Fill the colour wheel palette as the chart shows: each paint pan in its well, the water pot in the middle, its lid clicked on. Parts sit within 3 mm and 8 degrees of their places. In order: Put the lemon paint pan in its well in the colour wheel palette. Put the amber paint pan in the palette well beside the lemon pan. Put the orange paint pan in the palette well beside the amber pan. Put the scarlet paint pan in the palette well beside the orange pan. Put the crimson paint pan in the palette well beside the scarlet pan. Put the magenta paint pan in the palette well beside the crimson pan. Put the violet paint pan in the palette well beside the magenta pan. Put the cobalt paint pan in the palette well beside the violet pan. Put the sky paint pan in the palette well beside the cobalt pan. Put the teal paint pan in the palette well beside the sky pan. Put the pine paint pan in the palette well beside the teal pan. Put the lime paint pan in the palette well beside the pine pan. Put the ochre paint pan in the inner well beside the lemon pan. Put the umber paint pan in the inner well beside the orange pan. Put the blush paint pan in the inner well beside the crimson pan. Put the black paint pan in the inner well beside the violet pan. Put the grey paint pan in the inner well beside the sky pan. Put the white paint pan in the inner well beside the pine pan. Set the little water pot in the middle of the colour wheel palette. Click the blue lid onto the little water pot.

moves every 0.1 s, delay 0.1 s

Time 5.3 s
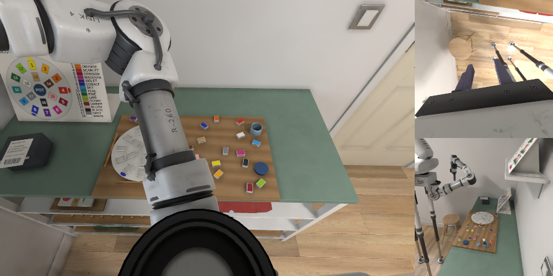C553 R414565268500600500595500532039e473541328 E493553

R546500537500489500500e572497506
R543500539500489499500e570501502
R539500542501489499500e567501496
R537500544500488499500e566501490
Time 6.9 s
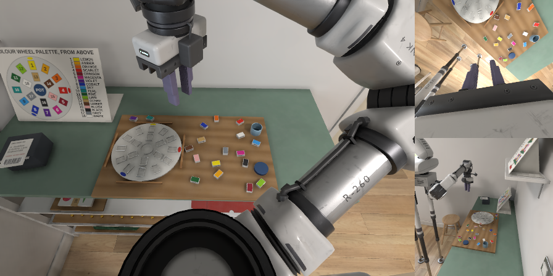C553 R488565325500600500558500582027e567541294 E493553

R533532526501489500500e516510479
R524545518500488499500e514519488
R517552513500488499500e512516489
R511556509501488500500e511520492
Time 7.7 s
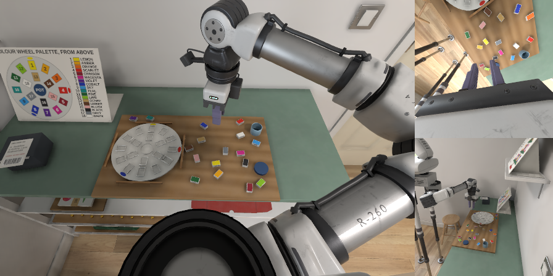C553 R506600339500600500529500596027e577555284 E493553

R503557502501489500500e505531500
R503557502501489500500e503530500
R502557502500489500500e503531500
R502557501500489500500
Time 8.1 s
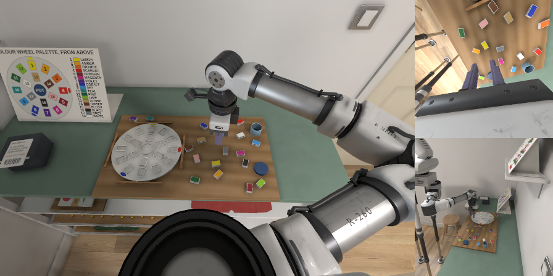C553 R508624340500600500514500599027e580568284 E493553

R501556501500489500500e500537500
R501552500501489500500
R500546501501489500500
R501535500500491500500
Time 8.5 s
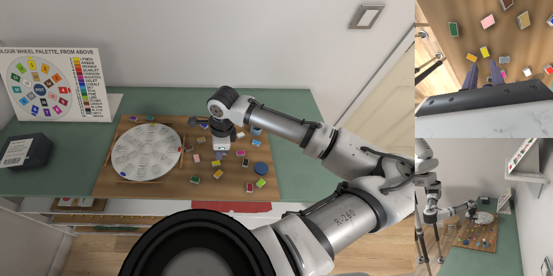C553 R508646340500600500498500600027e580582284 E493553

R500524500500494500500
R500512500500497500500
hold
hold
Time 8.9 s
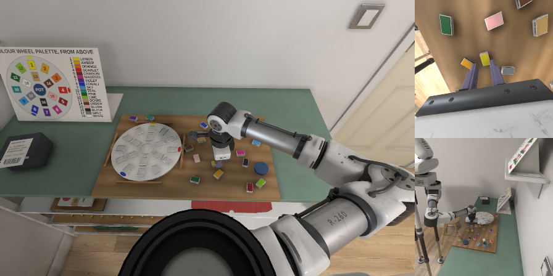C553 R508657340500600500488500599027e579588284 E493553

hold
R500500500
R500500501500499500500
R497502503500497500500
R495504504500495500500
R496508503
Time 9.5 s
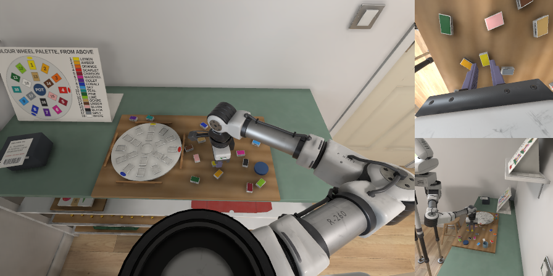C553 R508657341500600500487500599027e579588284 E493553

R498510501
R500510500
R500508500
hold
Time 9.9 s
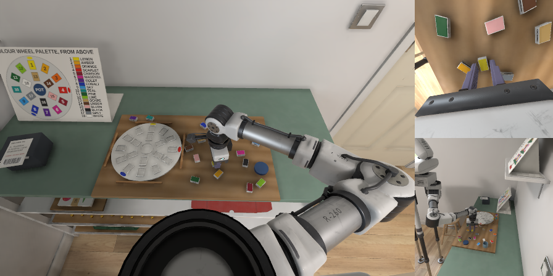C553 R507661341500600499484500599027e578590286 E493553

hold
hold
R500500500500500500473
hold
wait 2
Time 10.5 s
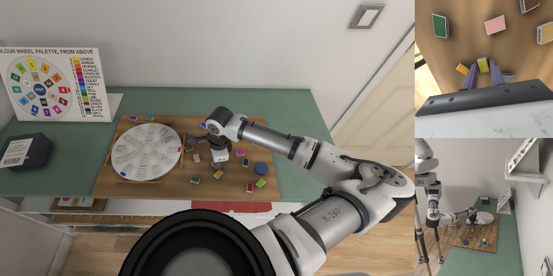C553 R507662342500600500484500599027e578590286 E493553

hold
hold
R500497500
R500491500
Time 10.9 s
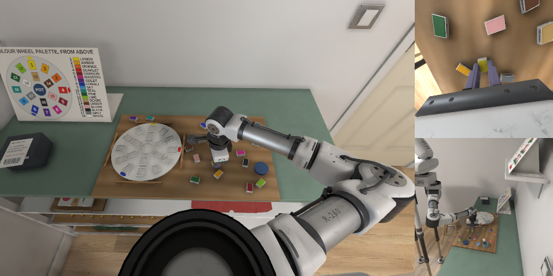C553 R507662342500600500484500599018e578590286 E493553

R497483502501497500500
R492475505501492500500e497483510
R482474510500486500500
R472479518500482500500
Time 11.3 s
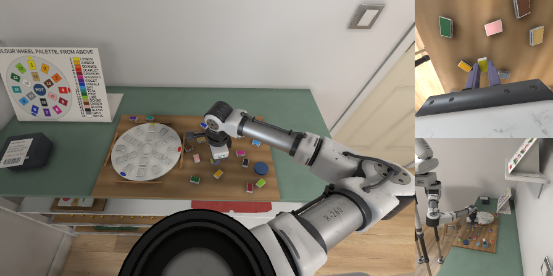C553 R506656342500600500479499598018e578587287 E493553

R464488523500480500500
R461494525500480500500
R461498525500479500500
R460499525500479500500
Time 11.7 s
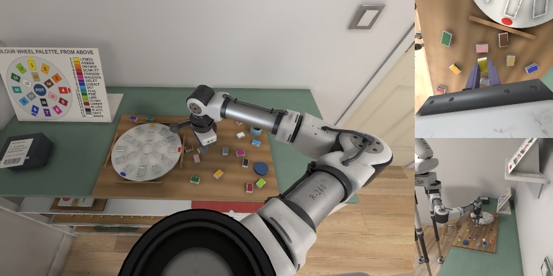C553 R493650351500600500454500589018e569584302 E493553

R460500525501479500500e467497535
R460500525501480500500
R461500525501480500500
R460500525500479500500
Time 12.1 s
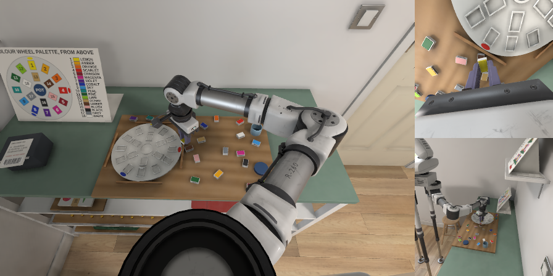C553 R476650361500600500430500571018e556583317 E493553

R460500525500479500500
R460500526501479500500
R461500526501479501500e461497521
R461501525501480501500
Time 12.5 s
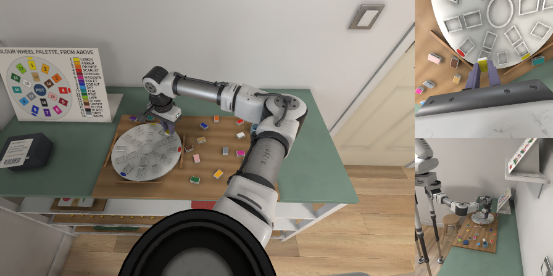C553 R460650371501600499412501548018e540584328 E493553

R463503524501480500500
R465507521501479500500
R474511516501481500500
R484513510501484500500
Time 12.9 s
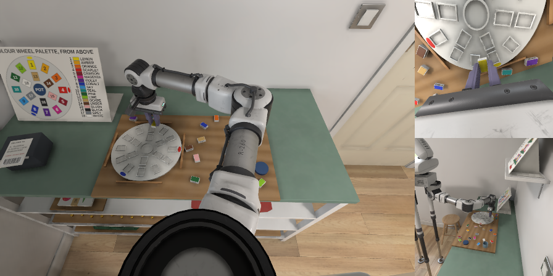C553 R445651380500600499402500520018e523584335 E493553

R493510505500489500500
R498505502500494500500
hold
hold
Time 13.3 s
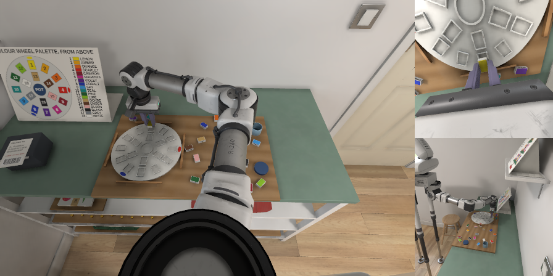C553 R440655383500600500400500503018e517586336 E493553

hold
hold
R500505498e500499500
R500510497500501501500
R500512498
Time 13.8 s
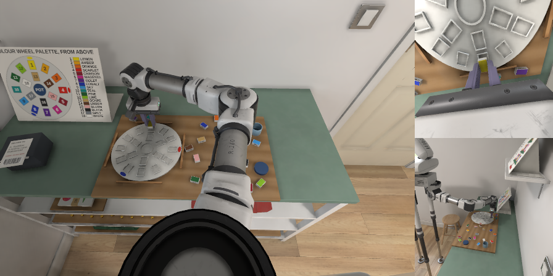C553 R440656383500600500400500503018e518586336 E493553

R500511500
R500508500
R499506500
hold
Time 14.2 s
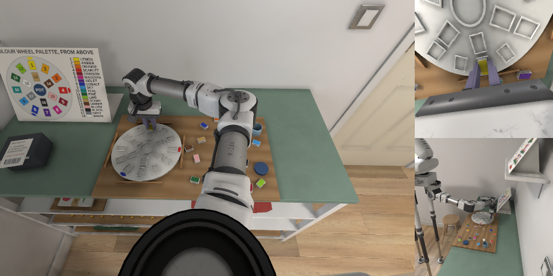C553 R440660383500600500400500504018e518588336 E493553

hold
R499502500500500500515
hold
hold
R500501500
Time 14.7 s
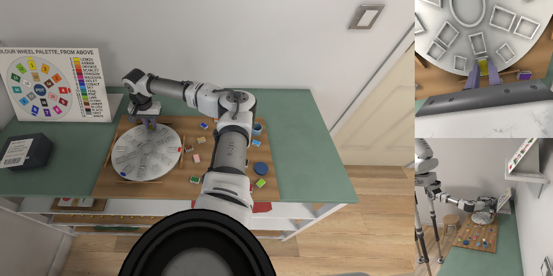C553 R440661383500600500400500504026e517589336 E493553

R500498500
R501492500
R502486499
R512481491500503500500
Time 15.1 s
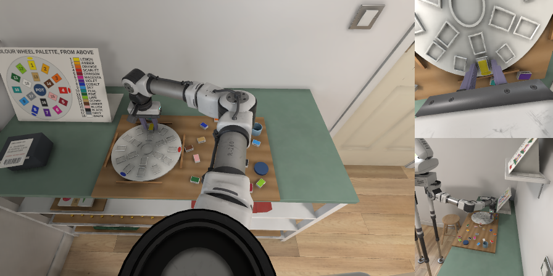C553 R440660383500600500400500504033e518588336 E493553

R523481482500505500500e530487493
R535485474500509500500
R541492469500511500500
R544498466499512500500
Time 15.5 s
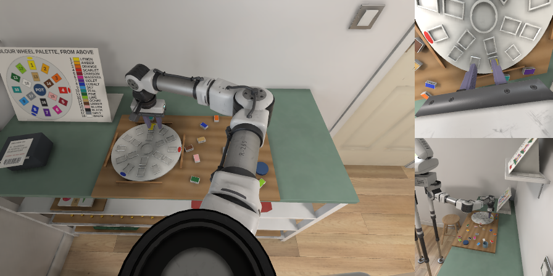C553 R448652376500600500401500511033e528584333 E493553

R545500465499512500500
R545500465499513499500e546497472
R545500465499513499500e543495470
R545500465499513500500e542496466
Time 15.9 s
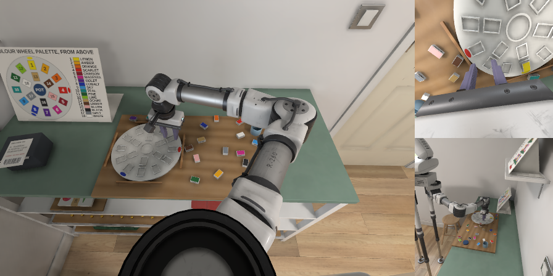C553 R466652363500600501404500528033e548584322 E493553

R545501465499512500500
R545500465499512500500
R544500466499513500500
R545501466499513500500
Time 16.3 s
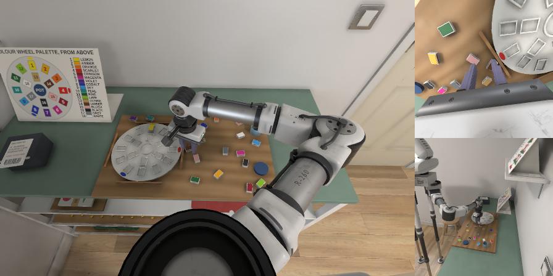C553 R484652349500600500410500544033e565583307 E493553

R544502466499512500500
R540506469500512499500e526497452
R533510474500512499500e520499458
R522514483499510500500e512504471
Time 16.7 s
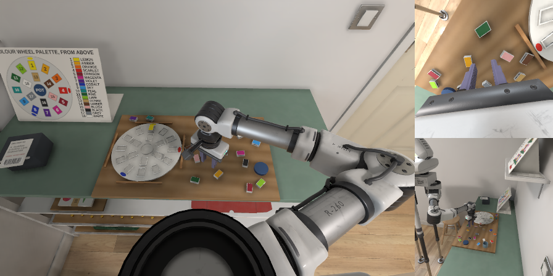C553 R502653335500600500419499559033e578583286 E493553

R512515491499507500500e506507484
R505510497500504500500e501503495
Re500500499
hold
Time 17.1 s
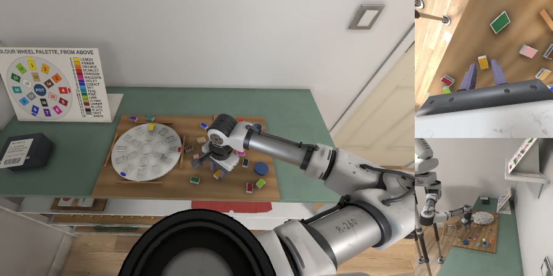C553 R508658330500600500426500568033e582585278 E493553

hold
R501506501
R501511502
R501512501
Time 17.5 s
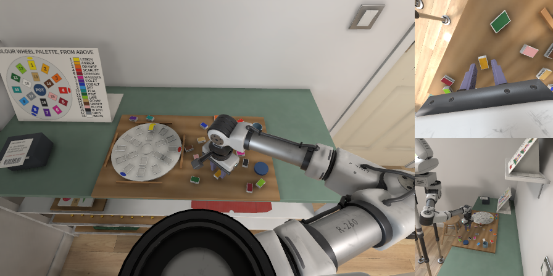C553 R509659330500600500427500568033e582585278 E493553

R500509501
R500505500
hold
hold
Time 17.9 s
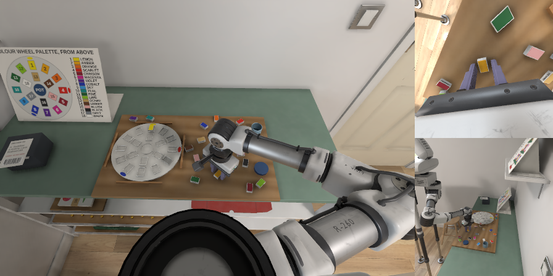C553 R509662331500600500427500568033e581587278 E493553

R500500500500499500467
hold
hold
hold
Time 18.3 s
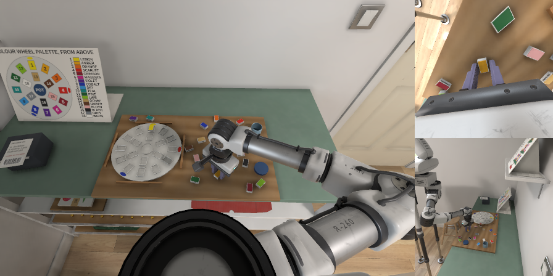C553 R509663331500600500426500567020e581587278 E493553

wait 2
R500499500
R500493500
R499485501
R493476507
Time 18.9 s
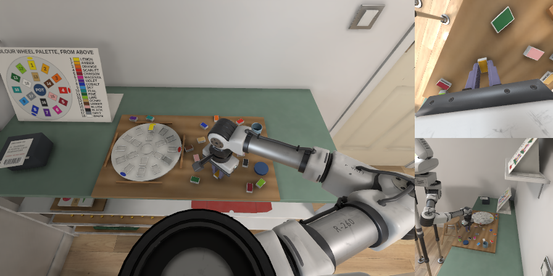C553 R509662331500600500426500567018e582586278 E493553

R484472514500499500500
R472477524500498500500
R463486532500497500500
R458494537500496500500
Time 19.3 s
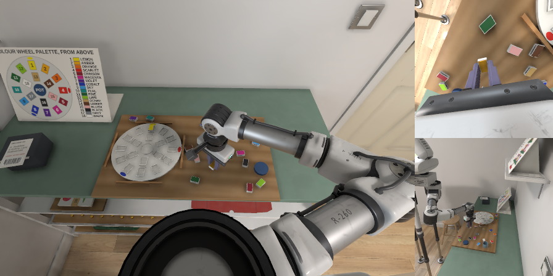C553 R503652336500600500425500566018e579583286 E493553

R457498538500496500500e465499552
R457499538500496500500
R457499537500496500500
R457500537501497500500
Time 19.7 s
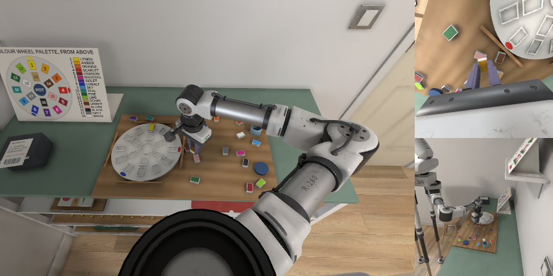C553 R486650351500600499422501562018e565583308 E493553

R457500538501497500500
R457501538501496500500
R458502537501496500500e456500529
R461505534501497501500e457500525
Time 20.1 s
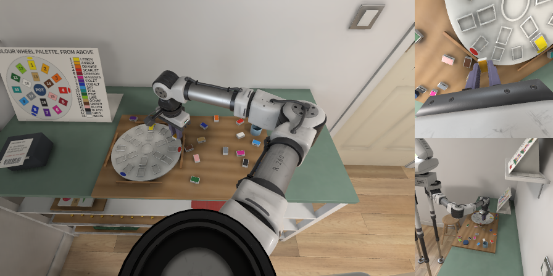C553 R468650366500600499419501558018e547584323 E493553

R467507530501497501500
R477512521501497500500
R487513512501498500500
R495510505
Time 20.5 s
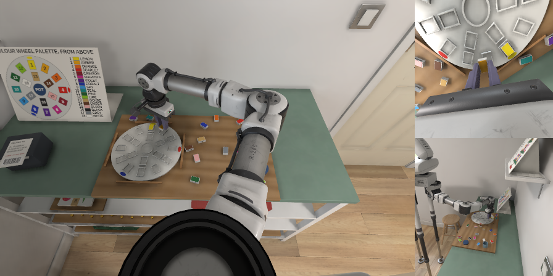C553 R454653378500600500416500554018e532585331 E493553

hold
hold
R501500500500499500500
hold
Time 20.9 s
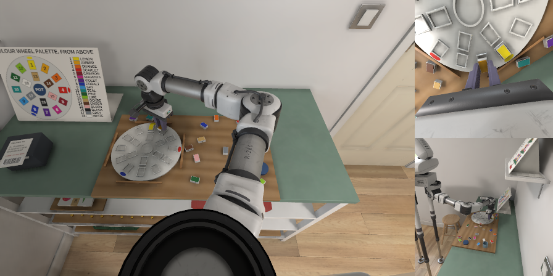C553 R453655379500600500416500554018e530587332 E493553

hold
R501504500
R501509499
R501511499
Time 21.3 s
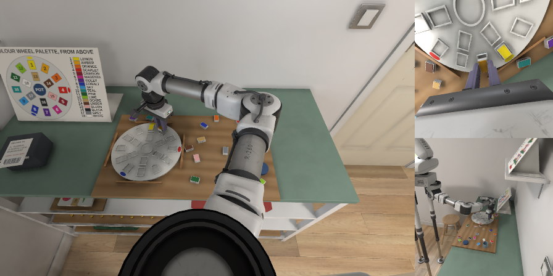C553 R453656379500600500415500553018e530587332 E493553

R500510500
R500507500
R500505499
R501503499
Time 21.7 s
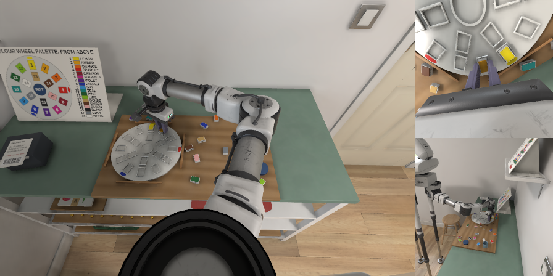C553 R453660379500600500415500553018e530589332 E493553

hold
hold
R501501500500500500515
hold
hold
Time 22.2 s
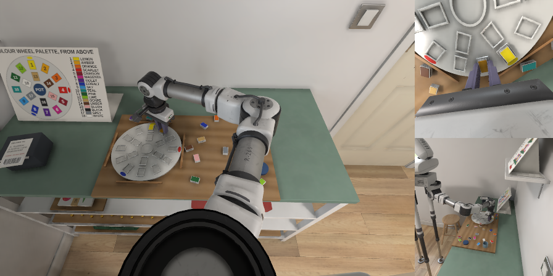C553 R453660379499600500415499553018e530590331 E493553

hold
hold
hold
R499496500
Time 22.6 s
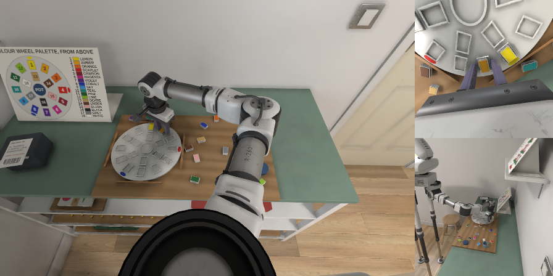C553 R453661379500600500415500553033e531590331 E493553

R500489500
R506483502500498500500
R518480506500496500500e510485498
R531482510500493499500
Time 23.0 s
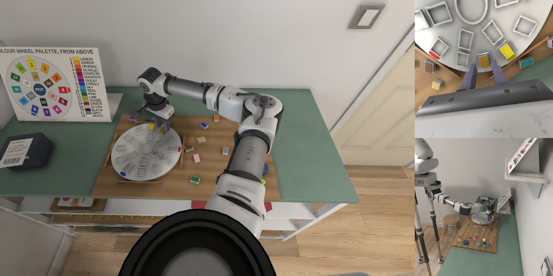C553 R455656379500600500414500552033e531588331 E493553

R542488515500490499500
R548495516500488500500
R550498517500487500500e526496486
R550499516500487500500e523496487
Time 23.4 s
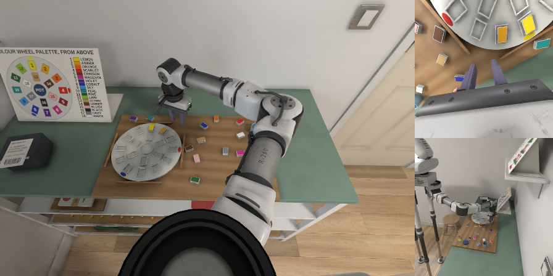C553 R472652385500600500408500539033e540585327 E493553

R550500517500487500500e520496488
R550501517500488500500
R550501517500488499500
R547504515500487499500
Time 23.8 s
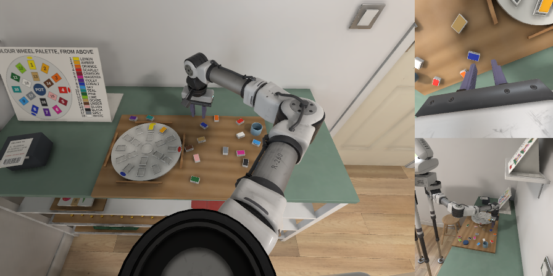C553 R492652392500600500402500522033e549583322 E493553

R542509514500487500500e509502493
R531513511500488500500
R519515507501491500500
R508513503501494500500
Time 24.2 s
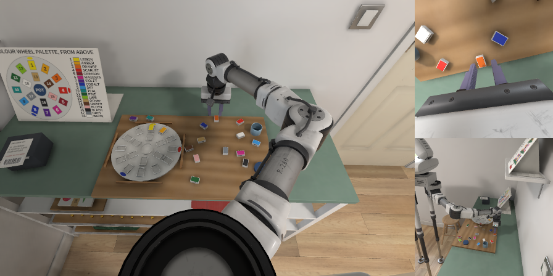C553 R507656397500600499400500505033e552584319 E493553

hold
hold
hold
hold
R499505500500499499500
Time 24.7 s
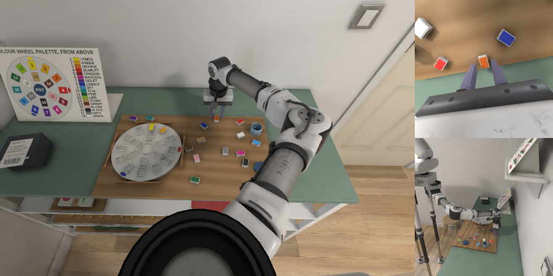C553 R509658398500600500400500501033e553586319 E493553

R498510500500498499500
R498512500500498500500
R499509500
hold
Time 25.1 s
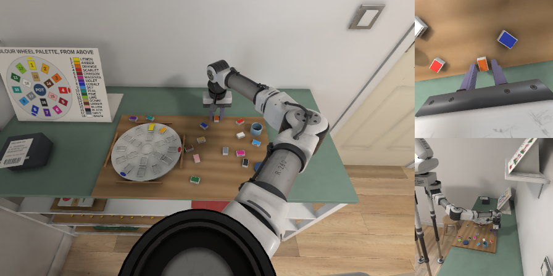C553 R508662398500600500400500499033e552588319 E493553

R500502499
hold
R500500500500500500467
R500500500
hold
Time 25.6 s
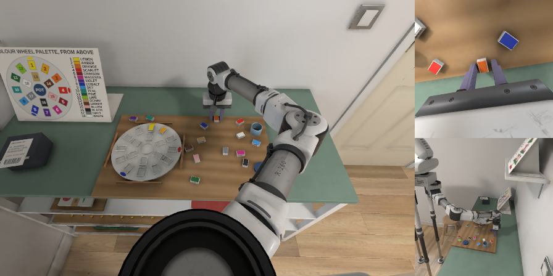C553 R508663397500600500400500499033e552589319 E493553

hold
hold
hold
R500497500
R500492500
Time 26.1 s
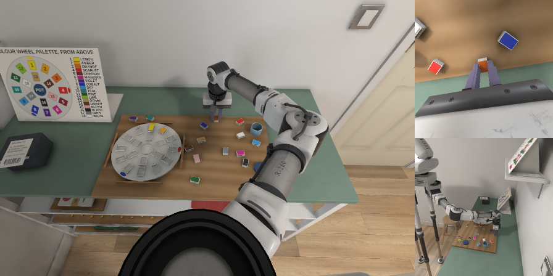C553 R508662397500600500400500499018e552589319 E493553

R498484499500503500500
R494476496500509500500e502486501
R485474491500514500500e502484501
R475478485500518500500
